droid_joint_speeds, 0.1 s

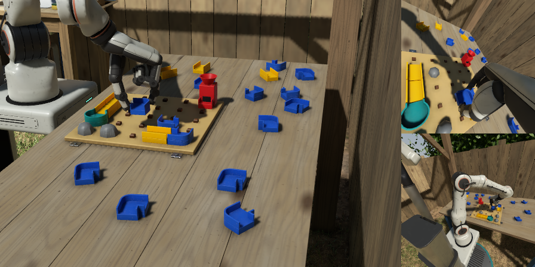R joints 40 5 116 23 73 -129, 486 -174 89, 3 -1 -100, 69 72 2, 28, tips 21 32 177, 21 100 178, 9 63 89, -15 61 79, -31 59 72. Torso joints 388. Base. Camera 970 -1284 545, -26 87 -42, 96 28 -1

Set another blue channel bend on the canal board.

[0.00, 0.06, -0.03, -0.09, 0.07, -0.01, 0.90, 0.000, 0.000, 0.000, 0.000, 0.000, 0.000, 0.000, 0.000, 0.000, 0.000, 0.000, 0.000, 0.000, 0.000, 0.000, 0.000, 0.000, 0.000, 0.00]
